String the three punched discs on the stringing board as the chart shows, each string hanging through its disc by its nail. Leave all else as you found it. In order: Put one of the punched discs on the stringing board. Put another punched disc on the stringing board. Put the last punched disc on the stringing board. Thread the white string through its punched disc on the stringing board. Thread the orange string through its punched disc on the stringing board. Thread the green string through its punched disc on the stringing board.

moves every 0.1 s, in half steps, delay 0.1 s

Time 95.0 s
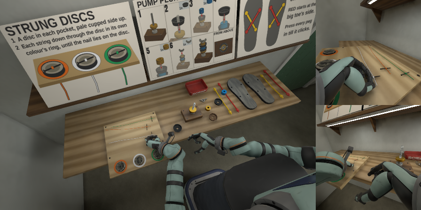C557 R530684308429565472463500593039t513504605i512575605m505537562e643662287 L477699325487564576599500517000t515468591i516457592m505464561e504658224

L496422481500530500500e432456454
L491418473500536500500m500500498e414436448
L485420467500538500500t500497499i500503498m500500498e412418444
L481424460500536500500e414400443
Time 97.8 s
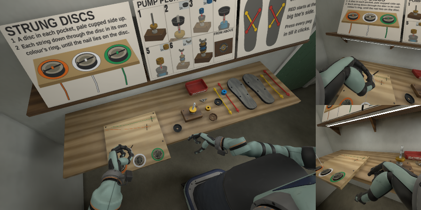C557 R530684308429565472463500593039t513504605i512575605m505537562e643662287 L462639290552564557574500432000t515467590i516457591m505463557e472579186

hold
hold
hold
hold
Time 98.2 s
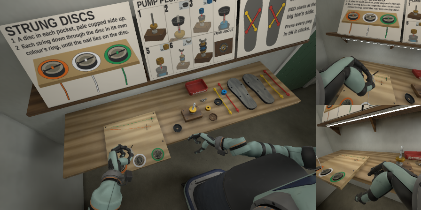C557 R530684308429565472463500593039t513504605i512575605m505537562e643662287 L462639290552564557574500432000t515467590i516457591m505463557e472578186

hold
hold
hold
hold
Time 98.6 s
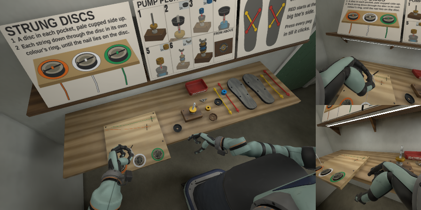C557 R530684308429565472463500593039t513504605i512575605m505537562e643662287 L462639290552564557574500432000t515467590i516457591m505463557e472578186

hold
hold
hold
hold
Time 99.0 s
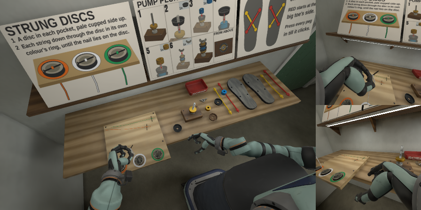C557 R530684308429565472463500593039t513504605i512575605m505537562e643662287 L462639290552564557574500432000t515467590i516457591m505463557e472578186

hold
hold
hold
hold
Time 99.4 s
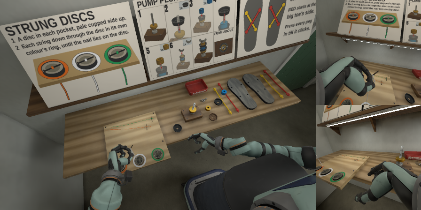C557 R530684308429565472463500593039t513504605i512575605m505537562e643662287 L462639290552564557574500432000t515467590i516457591m505463557e472578186

hold
hold
hold
hold
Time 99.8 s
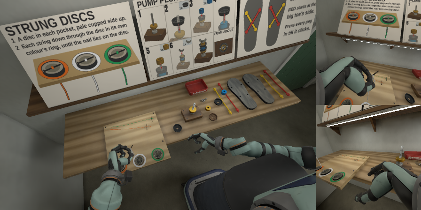C557 R530684308429565472463500593039t513504605i512575605m505537562e643662287 L462639290552564557574500432000t515467590i516457591m505463557e472578186

hold
hold
hold
hold
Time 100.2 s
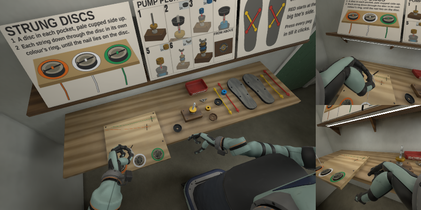C557 R530684308429565472463500593039t513504605i512575605m505537562e643662287 L462639290552564557574500432000t515467590i516457591m505463557e472578186

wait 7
L504498502
hold
L504496502
L504496502
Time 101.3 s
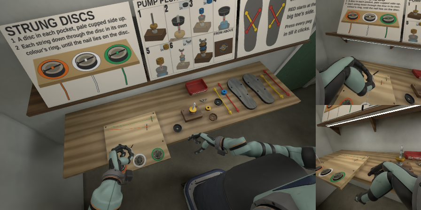C557 R530684308429565472463500593039t513504605i512575605m505537562e643662287 L462639290552564557574500432000t515467590i516457591m505463557e472578187

L504498502
L504498502
hold
L503496501
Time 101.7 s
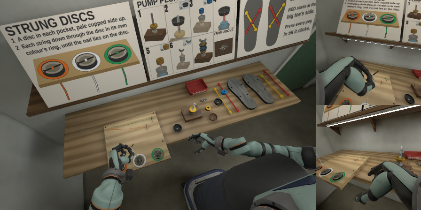C557 R530684308429565472463500593039t513504605i512575605m505537562e643662287 L462639291552564557574500432000t515467590i516457591m505463557e472578187

hold
hold
L503496501498500501500
hold
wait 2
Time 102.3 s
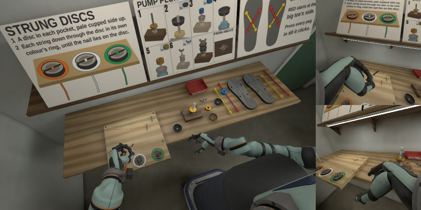C557 R530684308429565472463500593039t513504605i512575605m505537562e643662287 L462639291552565556574500432000t515467590i516457591m505463557e471577188

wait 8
L503498501
hold
hold
hold
L501498502
hold
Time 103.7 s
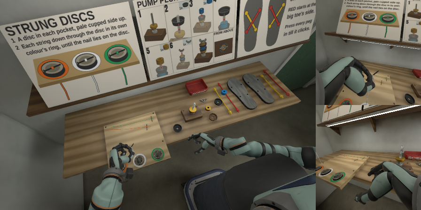C557 R530684308429565472463500593039t513504605i512575605m505537562e643662287 L462640291552564556574500432000t515467590i516457591m505463557e471577188

hold
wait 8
L503498501
hold
L503498501t500499500i501503498
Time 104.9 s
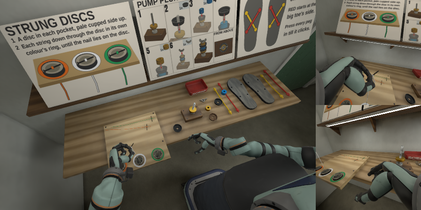C557 R530684308429565472463500593039t513504605i512575605m505537562e643662287 L462640291552564556574500432000t515467590i516457591m505463557e471578188

L504500500
L504502500
L502502499
L502504499e498500501
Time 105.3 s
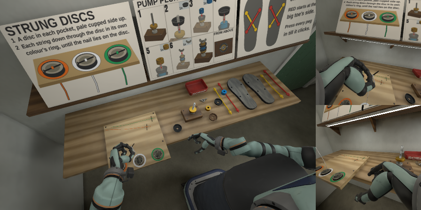C557 R530684308429565472463500593039t513504605i512575605m505537562e643662287 L462641291552564556574500432000t515467590i517458591m505463557e471579188

L502508499e498504504
L502510499e498510501
L502512499e498512501
L502516499
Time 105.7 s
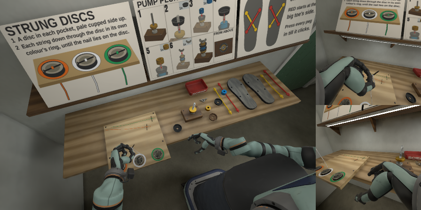C557 R530684308429565472463500593039t513504605i512575605m505537562e643662287 L462643291552564556574500432000t515467590i517458591m505463557e470579189

L502522499
L501526497
L500534496
L502540496
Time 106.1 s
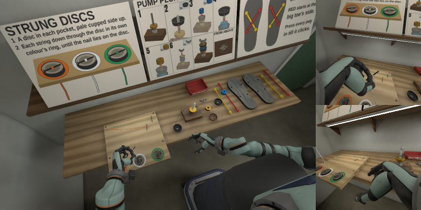C557 R530684308429565472463500593039t513504605i512575605m505537562e643662287 L462650291552564556574500432000t515467590i517458591m505463557e470584189

L502546499
L502552499
L502554499t500498499
L502556499
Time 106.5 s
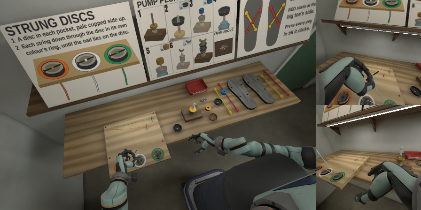C557 R530684308429565472463500593039t513504605i512575605m505537562e643662287 L462661291552564556574500432000t515467590i517458591m505463557e470595189

L502558499t500497499i500503498m500500499
L502558499i500504498m500500498
L502558499
L502558499
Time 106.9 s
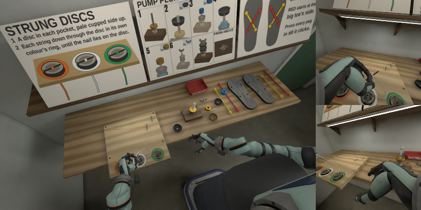C557 R530684308429565472463500593039t513504605i512575605m505537562e643662287 L462675291552564556573500432000t515467590i516458591m505463556e472607191

L502558499m500500499
L502554499
L502542499
L502528499
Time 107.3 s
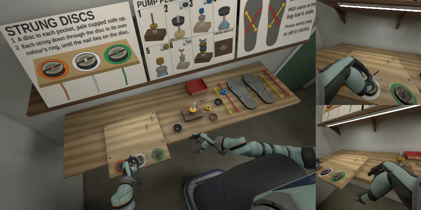C557 R530684308429565472463500593039t513504605i512575605m505537562e643662287 L462688291552564556574500432000t515467591i516458592m505463555e475619193

L502516499
L502508499i501503498
L502502499t500498499i500502498m500500501
hold
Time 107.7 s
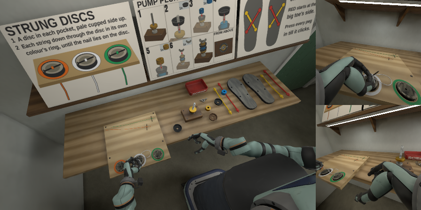C557 R530684308429565472463500593039t513504605i512575605m505537562e643662287 L462692291552564556574500432000t515467590i516458592m505463555e477623194

Lm500500502
hold
L502492499
L502470499
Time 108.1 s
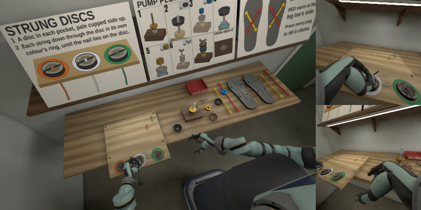C557 R530684308429565472463500593039t513504605i512575605m505537562e643662287 L462692291552564556574500432000t514467590i516457591m505463556e477623194

L503444501
L503422501
L503408501
L503402501t501497499
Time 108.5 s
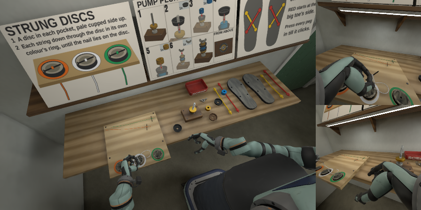C557 R530684308429565472463500593039t513504605i512575605m505537562e643662287 L462679291551565556574500433000t514467590i516457591m505463556e473614192

L503402501i501503498
L504404502i501504498
L504406502t501496498m500500499
L504424500m500500498
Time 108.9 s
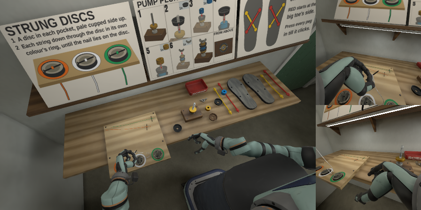C557 R530684308429565472463500593039t513504605i512575605m505537562e643662287 L462658291551565556574500433000t515467590i516458592m505463556e470594190

L503442501t500496498
L503456501
L503466501
L502468499t500497499
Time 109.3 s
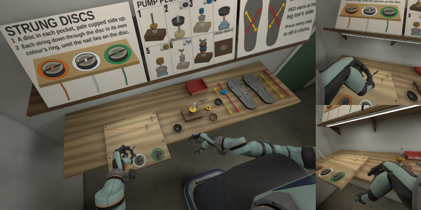C557 R530684308429565472463500593039t513504605i512575605m505537562e643662287 L463647291552565556574500432000t515467590i516458592m505463555e470582190

L502468499t500498499i500503498m500500501
L503472501e505490493
L503474501m500500502e505494493
L502480499e504500491
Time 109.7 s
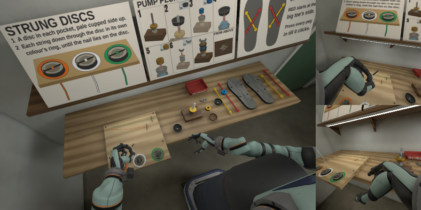C557 R530684308429565472463500593039t513504605i512575605m505537562e643662287 L463641291552565556574500432000t515467590i516458592m505463555e471578189

L502490499
hold
hold
hold
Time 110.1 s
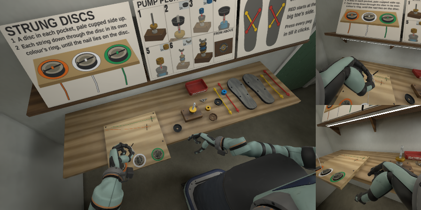C557 R530684308429565472463500593039t513504605i512575605m505537562e643662287 L462639291552565556574500432000t515467590i516458592m505463556e471577188

hold
L503494501
hold
hold
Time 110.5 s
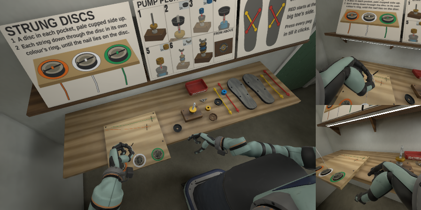C557 R530684308429565472463500593039t513504605i512575605m505537562e643662287 L462639292552564556574500432000t515467590i516458592m505463556e471577188

hold
hold
hold
hold
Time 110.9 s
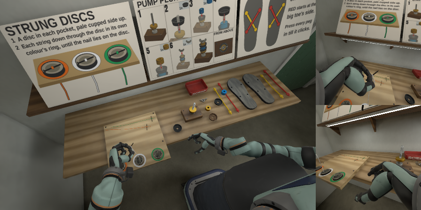C557 R530684308429565472463500593039t513504605i512575605m505537562e643662287 L462639292552564556574500432000t515467590i516458592m505463556e471577188

hold
hold
hold
hold
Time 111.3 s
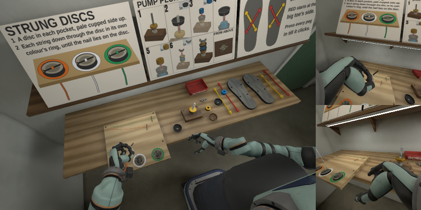C557 R530684308429565472463500593039t513504605i512575605m505537562e643662287 L462639291552564556574500432000t515467590i516458592m505463556e471577188

hold
hold
hold
hold
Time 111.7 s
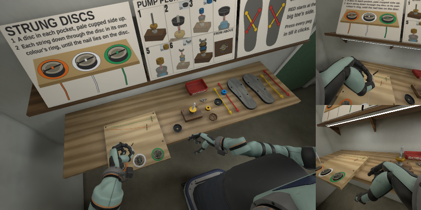C557 R530684308429565472463500593039t513504605i512575605m505537562e643662287 L462639291552564556574500432000t515467590i516458592m505463556e471577188

hold
hold
hold
hold
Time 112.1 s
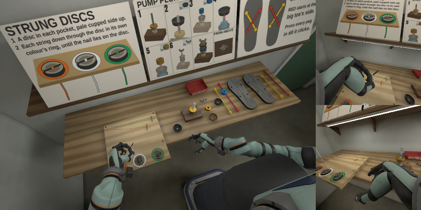C557 R530684308429565472463500593039t513504605i512575605m505537562e643662287 L462639291552564556574500432000t515467590i516458592m505463556e471577188

hold
hold
hold
hold
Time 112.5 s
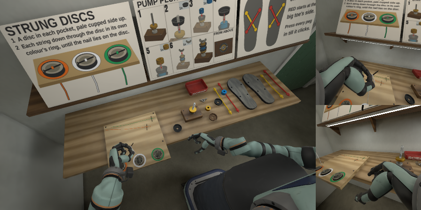C557 R530684308429565472463500593039t513504605i512575605m505537562e643662287 L462639291552564556574500432000t515467590i516458592m505463556e471577188

hold
hold
hold
hold
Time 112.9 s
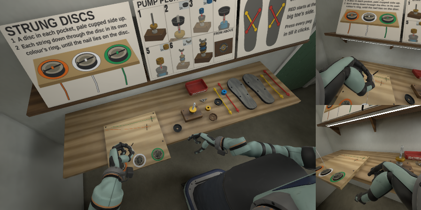C557 R530684308429565472463500593039t513504605i512575605m505537562e643662287 L462639291552564556574500432000t515467590i516458592m505463556e471577188

hold
hold
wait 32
L503498498
hold
